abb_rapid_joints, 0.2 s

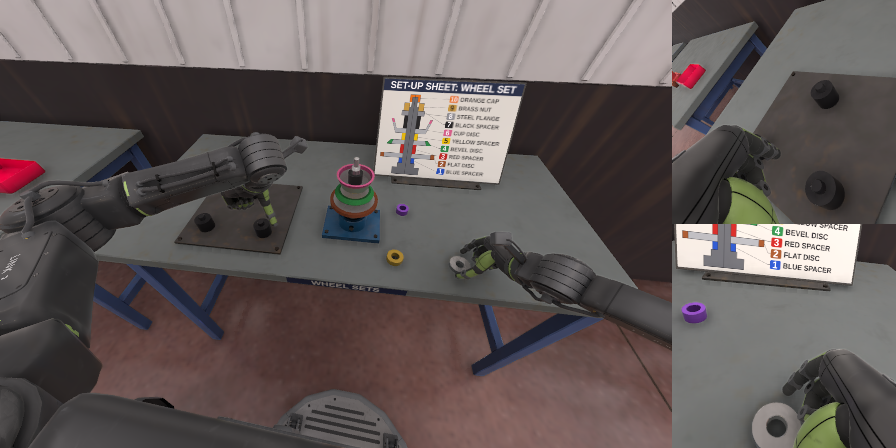R joints 61 69 -84 115 -145 41 -84, 491 -244 821, 14 45 -88, 95 -30 -1, 44, tips 15 6 124, 15 86 126, 7 44 74, -10 40 66, -21 39 60. L joints 76 46 -76 110 48 -115 113, 489 274 918, 0 0 -100, -48 -88 0, 71, tips 15 12 123, 15 -104 124, 6 -44 74, -10 -40 66, -21 -39 60. Torso joints 375. Base. Camera 101 13 1342, 66 11 -74, 17 -99 0
T_ROB_R: MoveAbsJ [60.6,69.0,-84.3,114.9,-145.3,40.9,-84.2], vmax, fine, tool0;
T_ROB_R: g_MoveTo 43.6;
T_ROB_R: Set_thumb [14.9,6.4,124.2];
T_ROB_R: Set_index [15.3,86.3,125.5];
T_ROB_R: Set_middle [6.6,43.6,73.8];
T_ROB_R: Set_ring [-9.7,40.5,66.0];
T_ROB_R: Set_little [-21.4,38.7,59.9];
T_ROB_L: MoveAbsJ [76.1,46.5,-76.0,109.5,48.3,-114.8,113.3], vmax, fine, tool0;
T_ROB_L: g_MoveTo 70.8;
T_ROB_L: Set_thumb [15.0,12.0,123.1];
T_ROB_L: Set_index [15.2,-103.6,124.4];
T_ROB_L: Set_middle [6.5,-44.0,74.0];
T_ROB_L: Set_ring [-9.9,-40.2,65.8];
T_ROB_L: Set_little [-21.4,-39.1,59.6];
Set_torso [375.2];
Set_base [0.0,0.0,0.0];

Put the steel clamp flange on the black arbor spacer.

T_ROB_R: MoveAbsJ [59.5,68.4,-84.2,114.1,-147.1,40.4,-83.2], vmax, fine, tool0;
T_ROB_R: Set_thumb [14.8,6.5,124.2];
T_ROB_R: Set_index [14.9,86.5,125.5];
T_ROB_R: Set_middle [6.6,43.8,73.6];
T_ROB_R: Set_little [-21.0,39.2,59.6];
T_ROB_L: Set_thumb [15.4,11.8,123.6];
T_ROB_L: Set_index [15.8,-104.9,124.3];
T_ROB_L: Set_middle [6.5,-43.2,73.3];
T_ROB_L: Set_little [-21.2,-39.1,59.8];
Set_base [0.1,0.1,0.0];
